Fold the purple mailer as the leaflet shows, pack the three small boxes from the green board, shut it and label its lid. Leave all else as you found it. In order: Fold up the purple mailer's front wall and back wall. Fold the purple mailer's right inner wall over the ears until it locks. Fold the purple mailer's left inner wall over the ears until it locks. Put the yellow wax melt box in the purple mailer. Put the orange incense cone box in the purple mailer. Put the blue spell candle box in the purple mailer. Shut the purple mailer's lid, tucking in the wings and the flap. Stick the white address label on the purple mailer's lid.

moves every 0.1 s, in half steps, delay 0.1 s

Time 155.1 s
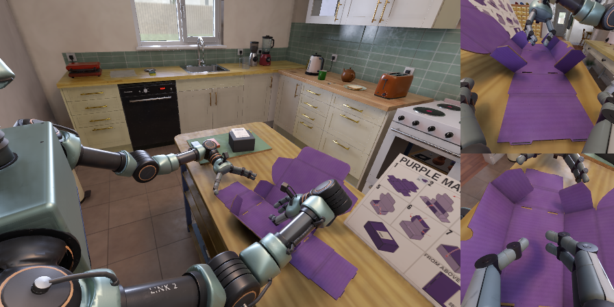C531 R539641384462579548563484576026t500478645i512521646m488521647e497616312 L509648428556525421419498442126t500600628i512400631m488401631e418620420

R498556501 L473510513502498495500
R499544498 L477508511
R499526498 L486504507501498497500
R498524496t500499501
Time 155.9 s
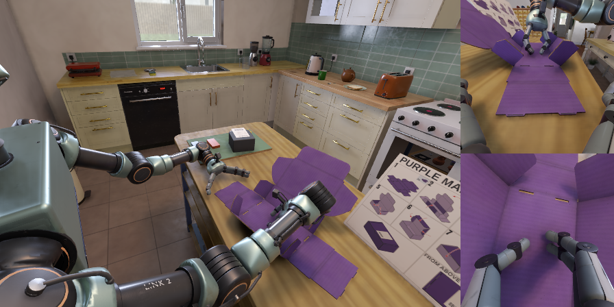C531 R539651385467585542561485578025t500479644i512521646m488522647e495616315 L503650431559524423420502440126t500602626i512397628m488397628e413622421

R492524502
R479524512t500496502m500497499
R468524522t500496503m500497500
R463524524t500495503
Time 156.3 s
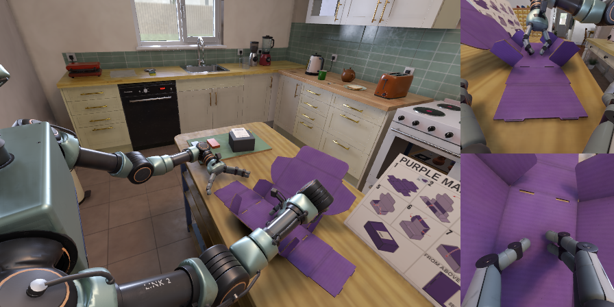C531 R537651387467585542561485578025t500481644i512521646m488523647e494616316 L503650431559524423420502440126t500602626i512397628m488397628e413623421

R461524525t500494503m500495499
R461524525498502501500t500492503m500494499
R462524523
R462524523t500491503m500494499
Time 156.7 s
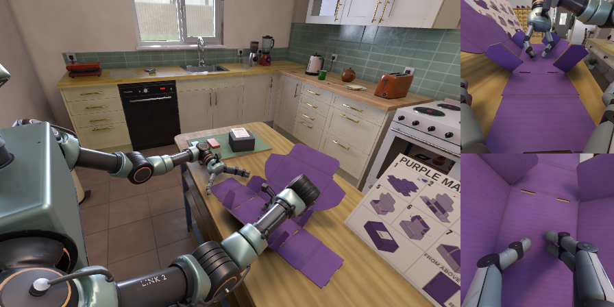C531 R531651393468585542562485577024t500481644i512521646m488523647e489618319 L503650431559524423420502440126t500602626i512397628m488397628e413623421

R463524524t500490503
R463524524t500489503m500494499
R469524519t500489504
Rt500489504
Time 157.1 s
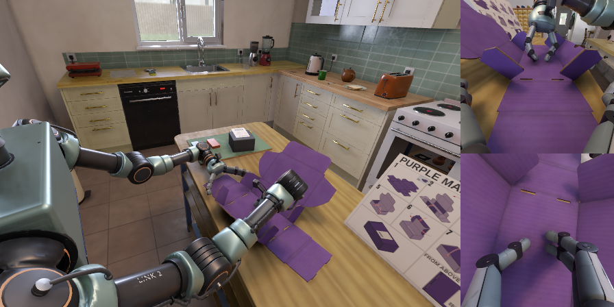C531 R524651398468585542562485577023t500480645i512521646m488520646e485620323 L503650431559524423420502440126t500602626i512397628m488397628e413623421

Rt500489504m500497500
Rt500488504m500499500
hold
Rm500501500 L512502492500502500500
Rt500487503 L535510477502506499500
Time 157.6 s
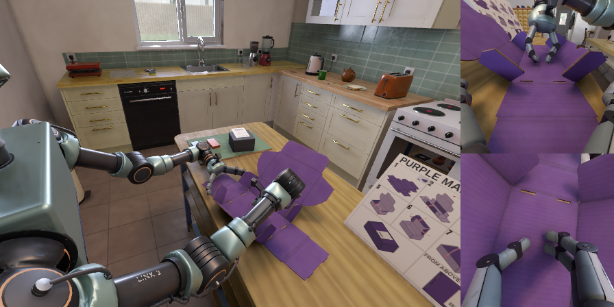C531 R523651398468585542562485577023t500480645i512521646m488518646e484620323 L503650431559524423420502440126t500602626i512397628m488397628e413623421

Rt500487504m500502501 L551512463504508498500
Rt500486504m500503501 L548508457504506500500
Rt500486504 L531504459504504500500
Rt500486504m500504501 L511502464504506498500
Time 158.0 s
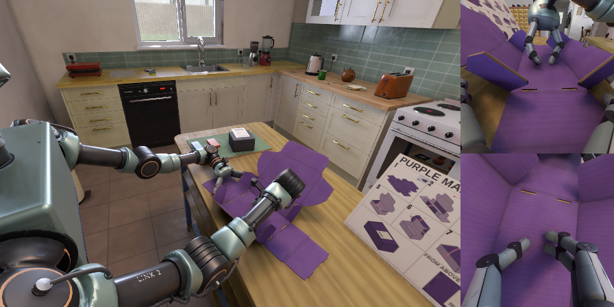C531 R523651399468585542562486577023t500480645i512521646m488518646e484620324 L511652425555525420417504444126t500602626i512397628m488397628e422616420

Rt500485504 L495502471504504498500
Rm500504501 L489498477505500497500
L489498477503494496500i500502502
L496498478501486497500
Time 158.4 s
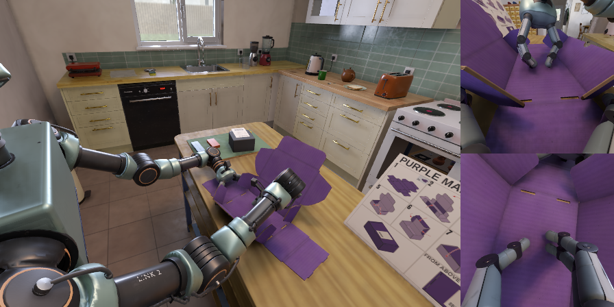C531 R523651399468585542562486577025t500479645i512521646m488521647e484620324 L512653419554527420416507445126t500602626i512395627m488397628e420622415

Rm500502500 L502494481497484499500i500504503
L502488486496488502500i500506504
Rm500500499 L502482490494494505500
Rm500499499 L501476493493498508500i500503502
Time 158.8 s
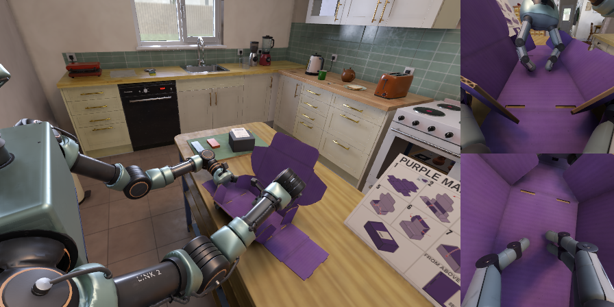C531 R523651399468585541562486577026t500479645i512521646m488523647e484619323 L511652416562526426422507437126t500602625i512398629m488397628e413631410

Rm500498500 L502472495492500511500
Rt500486503 L503470496492500511500i500499499
L501478497493500508500
L501486497i500498499
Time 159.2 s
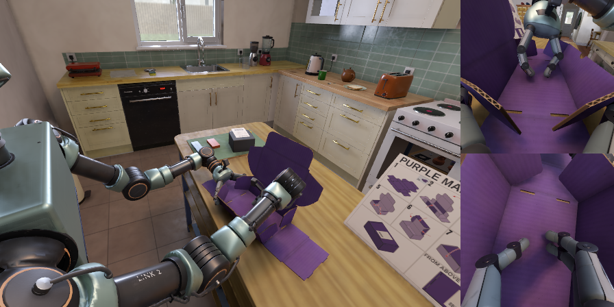C531 R523651399468585541562486577026t500479645i512521646m488521647e484619324 L511647415561526426423498436126t500602625i512401630m488397628e412632410

Li500497498
hold
hold
L504498498501500502500
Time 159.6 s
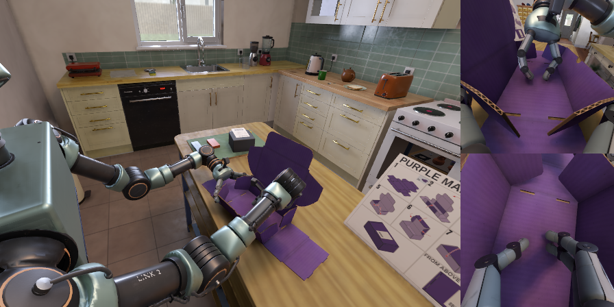C531 R523651399468585542562486577026t500478645i512521646m488521647e484619324 L511646415561525425423495436126t500602625i512397628m488397628e413632410

Rt500487504 Lt500490510i500511509m500511509
L502498499t500489511i500512510m500519514
Lm500520513
Li501509507m500516510
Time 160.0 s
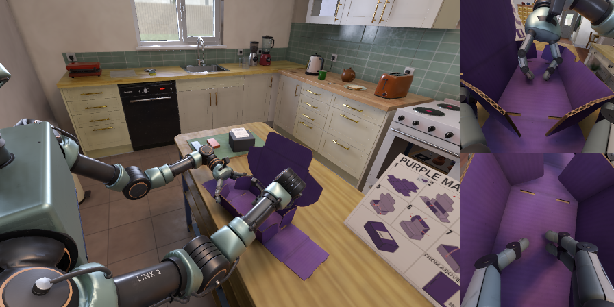C531 R523651399468585541562486577026t500478645i512521646m488521647e484619323 L511646415561526425423495436126t500598631i512401631m488406636e413631410

Lt501496504i501506504m500523511
Rt500488503 Lt501496503i501503502m500524510
Li500504503m500525510
Rt500489503 Lm500525509
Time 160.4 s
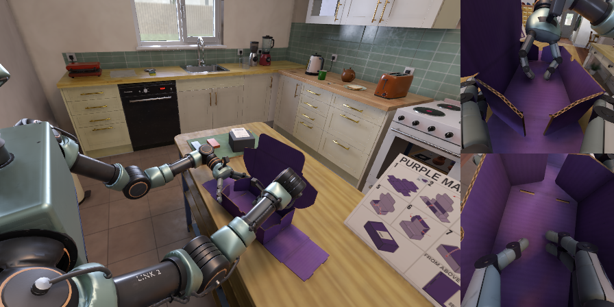C531 R523651398468585541561486578026t500477645i512521646m488521647e484619323 L511645416561526425423495436126t500595634i512409637m488419643e413631410

hold
Rt500491503
Rt500493503
hold
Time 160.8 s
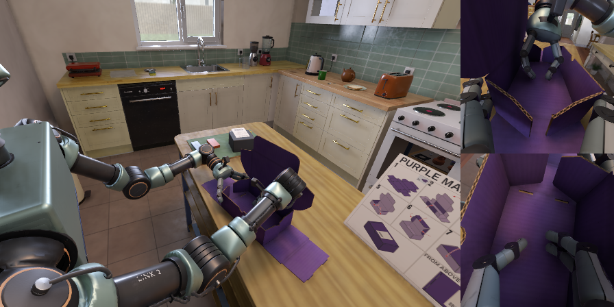C531 R523651398467585541561486578029t500475645i512521646m488521647e484619323 L511645416561526426424496435126t500593635i512411640m488427647e413631410

Rt500494503 Lm500490496
Rt500495503 Lt500499500i500504502m500486493
Lt500501500m500480488
Rt500495503 Lt500500501i500505502m500483488
Rt500495503 Lt500499501i500508504m500495497
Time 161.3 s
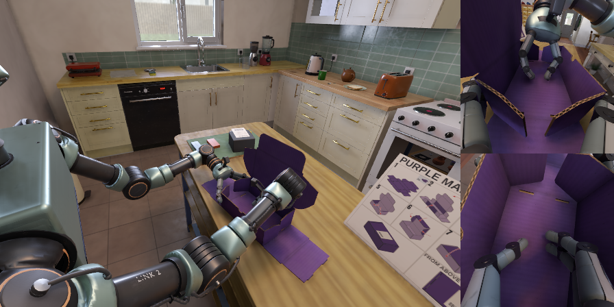C531 R523651398467585541561486578027t500477645i512521646m488521647e484619323 L511645415561526425423495436126t500595634i512412640m488413640e413631410

Rt500496503 Li500512506m500506504
Li500513507m500510507
Li500514507m500508505
hold
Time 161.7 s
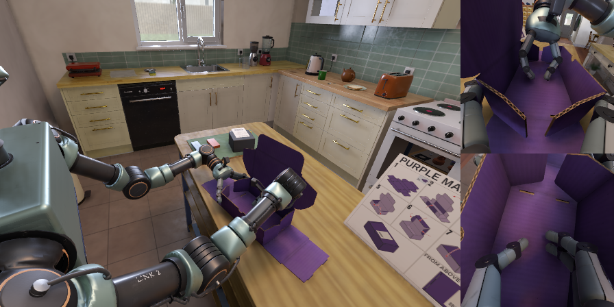C531 R523651398467585541561487578027t500477646i512521646m488521647e484619323 L511645415561526425423495436126t500596633i512416642m488411639e413631410

Rt500496502
hold
Rt500497502
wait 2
R497526512t500505500i500496500m500495500 L502502510500502500500
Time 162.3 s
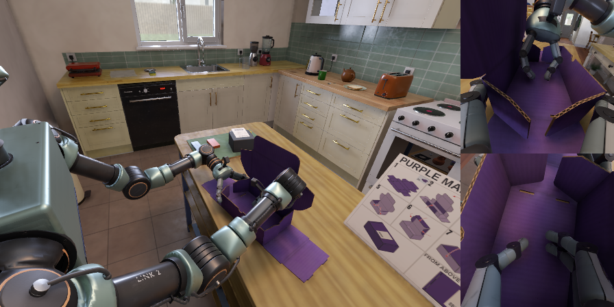C531 R523651398467585541561487578027t500477646i512521646m488521647e484619323 L511645415561526425423495436126t500596633i512421644m488415641e413631410

R498524523504504498500t500506500 L502502523500504500500
R501524530504506498500i500496500m500495500 L504502531
R502522528502506499500t500506498i500496499m500495499 L502500532501504502500i500491496
R501522526501506502500t500518492i500486495m500485495 L499500531501504502500i500484491
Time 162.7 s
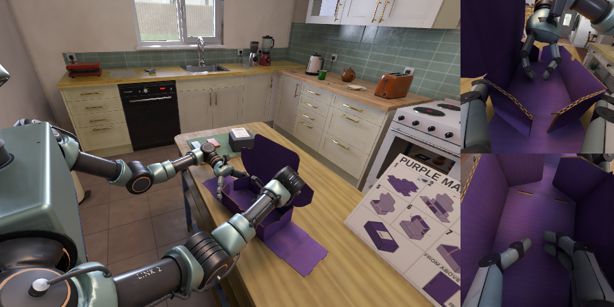C531 R524651402469585542563485576018t500482645i512517646m488518646e484617325 L511645420560526424422496437126t500595633i512422645m488415641e415628413

R500520522t500528485i500478490m500477490 L499500531i500481488
R497516512499502503500t500524487i500480491m500481493 L499498521500502500500i500488491
R495514503t500486507i500509505m500510507 Li500498498
Rm500515509 Li500512508
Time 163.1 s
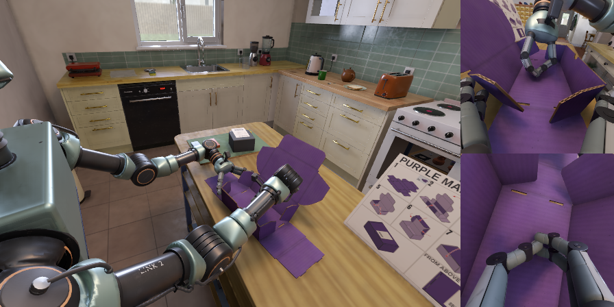C531 R525652407470585543564485575000t500499638i512504642m488503639e485614327 L511646425558526423421495439126t500596633i512402633m488414641e418622418

Ri500510504m500517509 L501498497i500518511m500502502
Rm500519509 Li500523513m500504503
Rt500494502m500521509 Li500524512m500502501
Rt500493503m500522509 Li500524511
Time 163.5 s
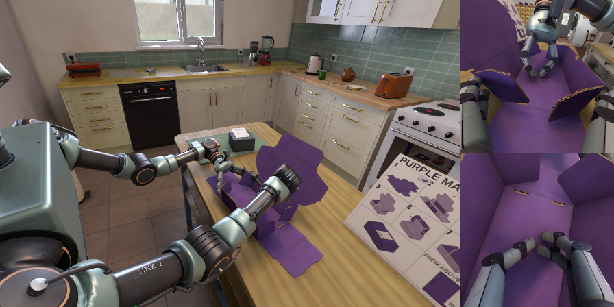C531 R525652406470585543565485575006t500488644i512514647m488507642e485614327 L511645426559526423421496439126t500596633i512412640m488416643e417622418

Rm500523509 Li500523510m500499499
R502500499500500500500t500494502m500523508 L501500497500500500500
Rt500494502m500522507
Rt500498501m500516504 Li500487494
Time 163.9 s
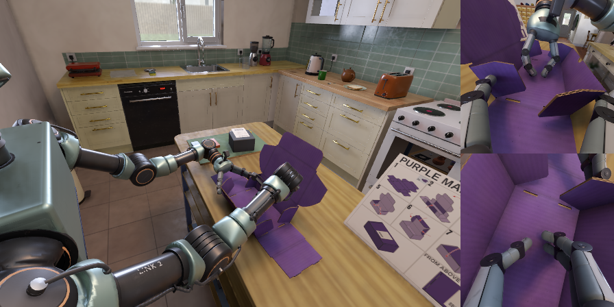C531 R525651406471585543565484575020t500482646i512515647m488522650e485614327 L511645426559526424422496438126t500595634i512431649m488416642e417622418

Rt500502499m500506501 Li500476489
R494506496t500502499m500501500 Li500476488
Rt500502499m500497499 Li500480487
R494510496500500504500m500493499 Li500490492
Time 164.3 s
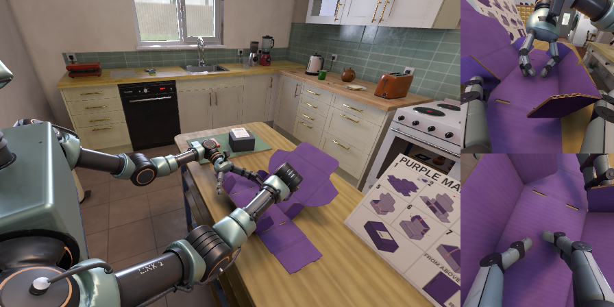C531 R525651407471585544565484575023t500483646i512515647m488531651e485615327 L511645426559526423421496438126t500594634i512409638m488416642e417623418

R491522495499500507500m500489498 L499498494499502503500i500501500
R488528494497500508500m500487497 L499496489i500510506
Rm500485497 Li500511508m500499500
R490528494m500483496 L503500496i500508506
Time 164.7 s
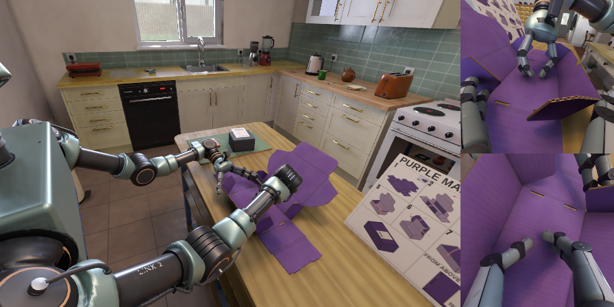C531 R525651407471584545565483574020t500484645i512515647m488528649e485615327 L511645425558526423421495439126t500595634i512409638m488415642e417622418

Rm500481496 Li500507504
Rt500500501m500479495 Li500509504m500501500
Rm500477494 Li500505502
Rm500475493 Li500499499
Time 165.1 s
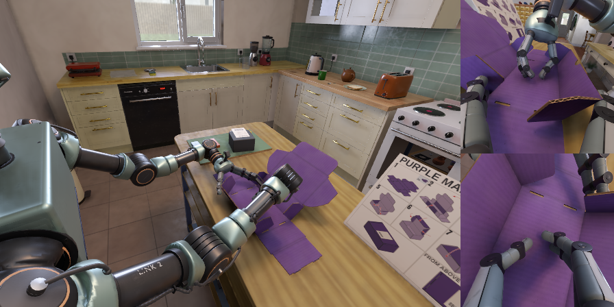C531 R525651407470584545565483574019t500484645i512515647m488526649e485615327 L511645425558526423421495439126t500595634i512417643m488415642e418622418

Rm500476493 Li500495498
Rt500493501i500505500m500483495 L496498506i500498499
Rt500492501m500488496 L485492520t500499500i500502501
R495524494t500490501m500493497 L476488534t500501499i500502501m500499499
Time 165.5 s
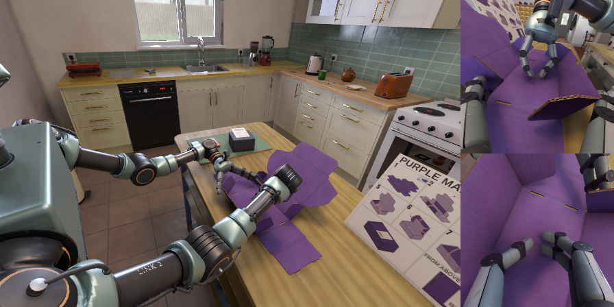C531 R524651407470584544565484575013t500485644i512517647m488511644e485614327 L510645426558526423421495439126t500594634i512415641m488415642e417622418

R495518494m500496499 L472486538t500503497i500500499m500497498
R495506494t500490503m500499500 L471488536500502500500t500505496i500497498m500496497
R497492495499504503500m500502502 L470490534t500505496i500492494m500491494
R499484498500510500500t500491503m500505502 L471498523501502497500t500508492i500486489m500487490
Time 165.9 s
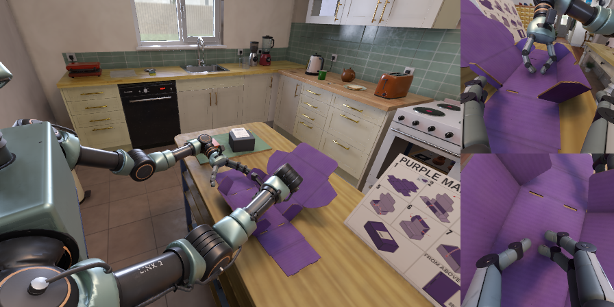C531 R524651407469585543565486575017t500480644i512520647m488508643e485614327 L504642434557526422420495440126t500598631i512414641m488412639e415620422

R502486499500516500500t500494502m500509503 L474506506503502496500t500506493i500484488m500485489
R503496501502520499500t500502500m500509502 L478516491502502495500t500503496m500490492
R503510501500518500500t500505499 L482522484502502495500t500500499i500494496
R503520501500510500500t500505499m500504501 L484524485504504494500t500500499m500499499
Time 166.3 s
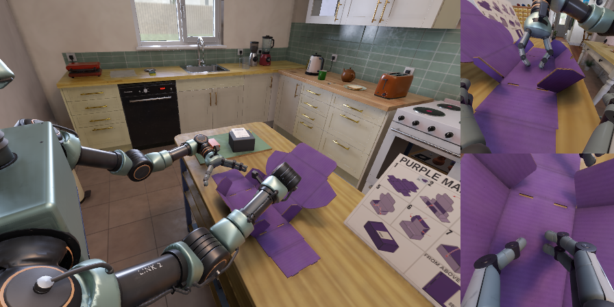C531 R525650407474585547573486566027t500475647i512520647m488517646e483617327 L500645435557525422420498441126t500602626i512399629m488398629e411622424

R502528499500504500500t500503499 L482524486504504494500
R501534497t500501500 L485520487t500501499
R500534496 L492512493501502497500t500501499
L502504499
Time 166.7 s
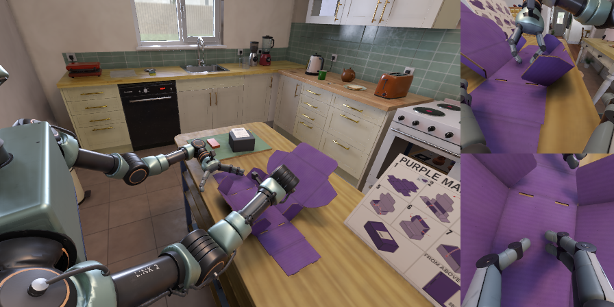C531 R525651408476584548575485564022t500481644i512520647m488520646e483617327 L496649432556525421418502442126t500601626i512397628m488397628e408625422

Rt500500501i500497499m500498500
Rt500505499i500494498m500495499
Rt500509497i500491497m500491498
Rt500510497i500492498m500490498
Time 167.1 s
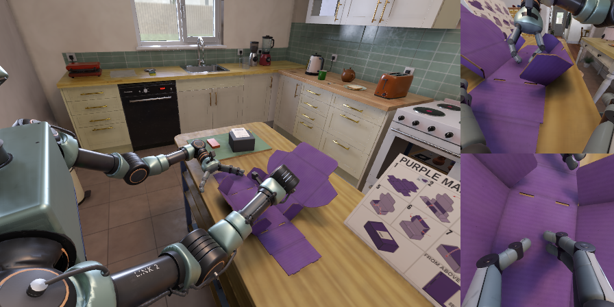C531 R525651408476584548575485564019t500483644i512516645m488521645e483617327 L496649433556525421418503443126t500601626i512397628m488397628e409625422

Rt500506498i500496499 L503500501
Rt500491504i500508503m500504504
Rt500489504i500509503m500507506
Rm500508506
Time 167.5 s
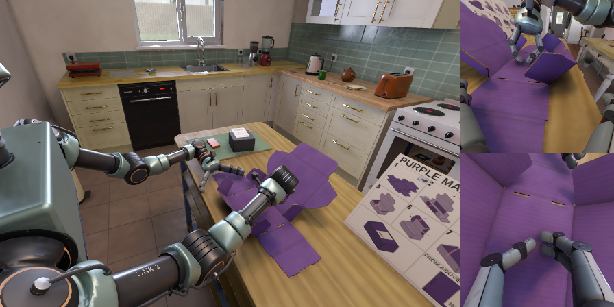C531 R526652408477584549575483564009t500488642i512515646m488514642e482618327 L496649433556525421418503443126t500601626i512397628m488397628e409625422

Rt500489503m500509506
R494530492t500489504m500510506 Lt500497503i500504503m500504503
R489530485494496507500t500488504m500511506 Lt500489510i500514509m500514509
R483530477494490507500t500488504m500512506 Lt500488510
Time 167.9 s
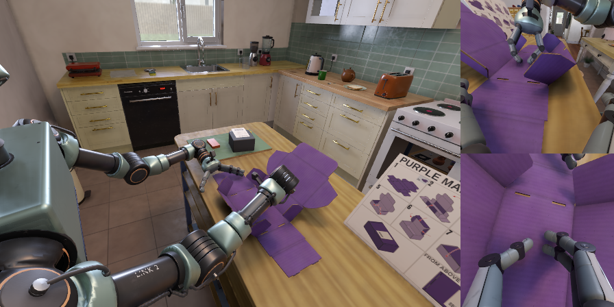C531 R526652408477584549575483564016t500485644i512519647m488515645e482618326 L496649433556525421418503443126t500600627i512400630m488399630e409624422

R476532474493486508500t500488503m500511505 Lt500489509i500511507m500512508
R475532472494484510500t500488503 Lt500495504i500502501m500503502
R474534473492484511500 Lt500499501i500504502m500503502
R475534470492482511500t500490503m500499502 Lt500491504i500510505m500509504
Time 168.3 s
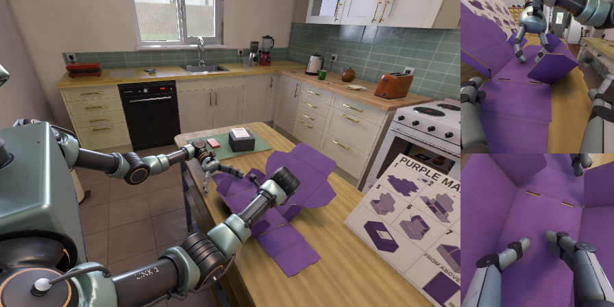C531 R523651404471584546569485571027t500480645i512519647m488528648e482619325 L496649433556525421418503443126t500588637i512411638m488412638e409624422

R475534470492482511500m500496501 Lt500499500i500502501m500502501
R475534470494484512500m500494501 Lt500501500i500499500
R475536470492484511500m500492500
R477536471487484510500m500491500
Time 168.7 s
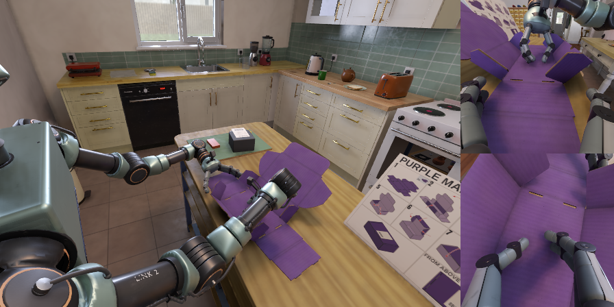C531 R519651400464583542561487578029t500478646i512519647m488528649e482620324 L496649433556525421418503443126t500587638i512415639m488415640e409624422

R483536477486488509500t500493502m500490500
R488536484t500495501m500489500
Rt500497501m500489500
Rt500499500m500489499
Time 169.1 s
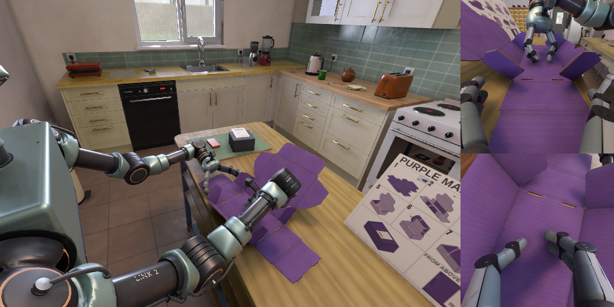C531 R517651397461584538556489582031t500474647i512519647m488524648e482620324 L496649433556525421418503443126t500587638i512414639m488414639e409624422

Rm500489499
R493536490492496506500t500501500m500488499 L504502500
R493536490492492506500t500502500m500487498 L509504500
R493536490492488506500t500504499 L512504501
R493536490492488506500t500505499m500487498 L512506501
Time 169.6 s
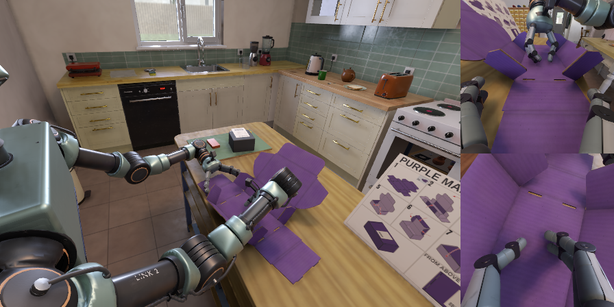C531 R517651397459584536553490584030t500474647i512519647m488523647e483620325 L497650433556524421418503443126t500587638i512414639m488414639e410624423

R494536492492488506500t500505499m500487498 L512506501
R494534492492488506500t500505499m500488499 L511506499502500499500
R493534490 L508504498
Rt500504500
